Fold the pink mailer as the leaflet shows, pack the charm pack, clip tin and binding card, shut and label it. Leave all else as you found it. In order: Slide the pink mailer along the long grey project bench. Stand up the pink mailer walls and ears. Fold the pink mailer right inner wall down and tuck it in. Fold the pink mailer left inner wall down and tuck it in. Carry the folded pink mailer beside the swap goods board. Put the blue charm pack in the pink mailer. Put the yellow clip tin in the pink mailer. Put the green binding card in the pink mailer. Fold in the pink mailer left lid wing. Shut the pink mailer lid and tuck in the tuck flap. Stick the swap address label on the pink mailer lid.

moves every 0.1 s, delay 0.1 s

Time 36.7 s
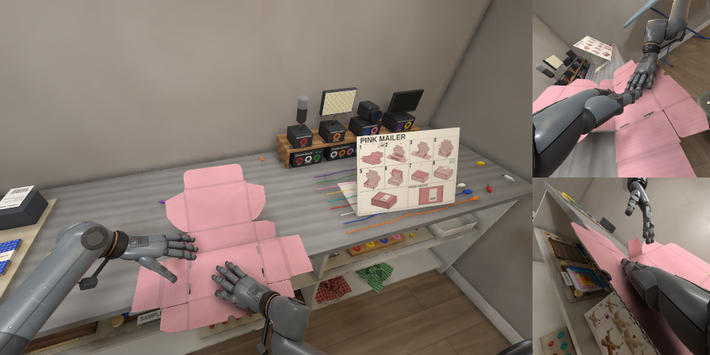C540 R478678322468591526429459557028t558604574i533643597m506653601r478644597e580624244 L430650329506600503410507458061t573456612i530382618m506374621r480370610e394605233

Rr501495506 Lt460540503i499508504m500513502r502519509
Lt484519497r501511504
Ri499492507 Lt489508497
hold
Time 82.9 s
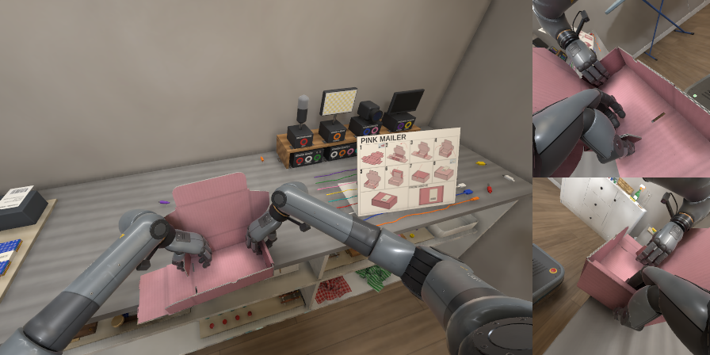C541 R496661351502600501407502464005t517537622i525558624m506559623r486561620e580603299 L447658335492599493406490467042t517484623i526421623m506430625r485430621e403606249

Rm500496498 L506463497501496499500t500499500
L514470496502490498500
L523481493504485496500t500499500i500502500
L530488492506480494500t500497500
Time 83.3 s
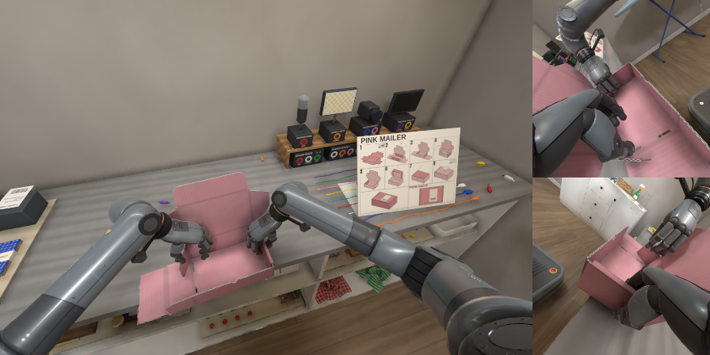C541 R496661351502600501407502464005t517537623i525558624m506559623r486561620e580603299 L453645334496600496411494455038t517483623i526428625m506429625r485428621e401606245

L535493491507477493500t500496500
L536494490507477493500t500496500
L536494490507477493500
L536495491507477493500
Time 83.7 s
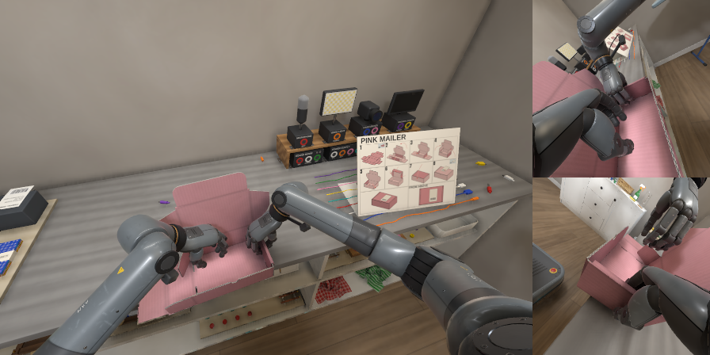C540 R496661351502600501407502464005t517537623i525558624m506559623r486561620e580603300 L468642330505600507431508428034t517479624i526428625m506429625r485428621e408616234

L535496493508477494500
L533498495509477494500
L532501497510477495500
L531503499510477495500
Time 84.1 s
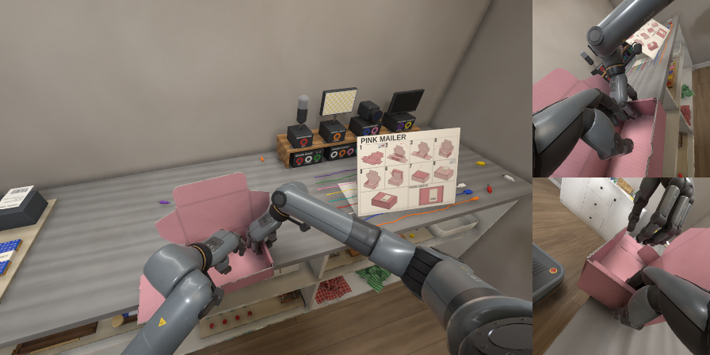C541 R496661351502600501407502464005t517537623i525558624m506559623r486561620e580603299 L483641328510597522461524411034t517479624i526428625m506429625r485428621e425626223

L530503500511477496500e549512477
L530504500511477496500e538507484
L531504500511477496500e530503493
R500500500 L531504501511478496500e525501502
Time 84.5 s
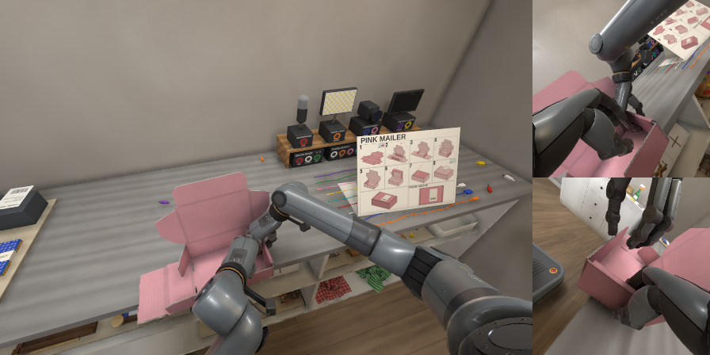C540 R496661351502600501407502464005t517537623i525558624m506559623r486561620e580603300 L496642329506592539494539408033t517479624i526428625m506429625r485428621e442629217

L532505504510480496500e518500515
L532509509508484496500e516499525
L527511514506489497500e517498524
L520512516e513497523
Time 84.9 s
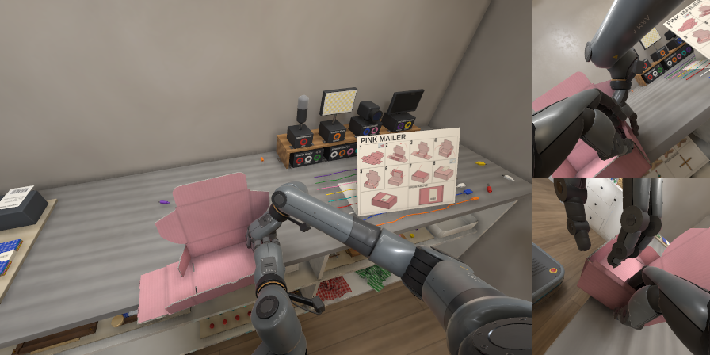C541 R496661351502600501407502464005t517537623i525558624m506559623r486561620e580603299 L509645333499586550518549415033t517479624i526428625m506429625r485428621e451629225

Ri500495499m500495498 L512509511e505497518
L504504505e500499509
hold
hold
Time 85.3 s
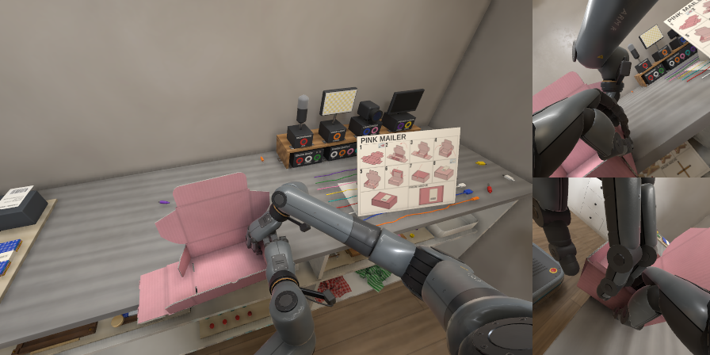C541 R496661351502600501407502464005t517537623i525559624m506559623r486561620e580603299 L512647336499586551519550415033t517479624i526428625m506429625r485428621e452628229

hold
L500500500
hold
R500500499 L500499499
R500499498
L500500499
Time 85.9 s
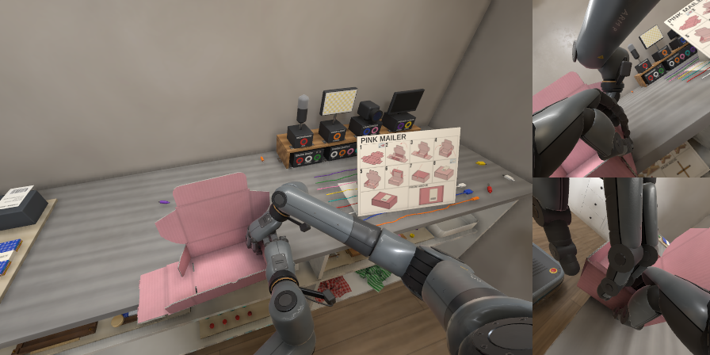C541 R496661351502600501407502464005t517537623i525559624m506559623r486561620e580603299 L512647335500586551519550415033t517479624i526428625m506429625r485428621e452628229

hold
hold
R500501500 L499503499
L498506498
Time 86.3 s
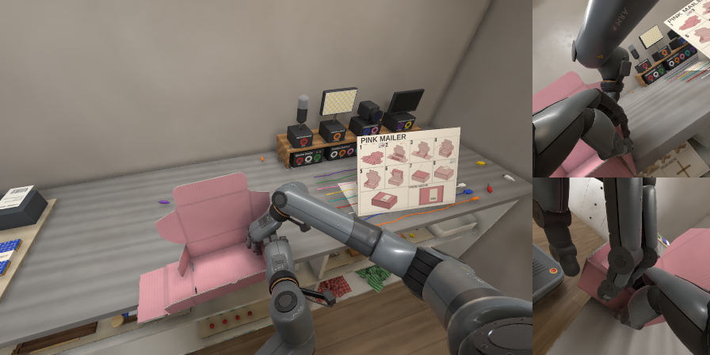C541 R496661350502600501407502464005t517537623i525559624m506559623r486561620e580603299 L512647335500586551519550415033t517479624i526428625m506429625r485428621e452628229

R500502500 L498508498
R500502500 L498509499
R500503500 L499509499
R500503500 L499508500
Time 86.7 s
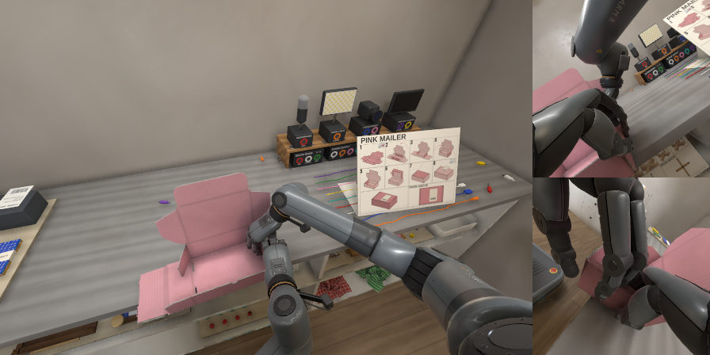C540 R496662351502600501407502464005t517538623i525559624m506559623r486561620e580603299 L511651335499586551519550415033t517479624i526428625m506429625r485428621e451628228

R500504500 L500507500
L500508501
Lr500502500
hold
